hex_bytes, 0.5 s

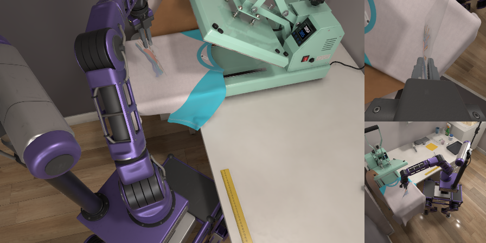R -173 734 816, 4 100 2, -78 4 -62, 9. Camera 1033, -5 85 53, 100 6 0

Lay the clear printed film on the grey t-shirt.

8037218EC8227FC801E22
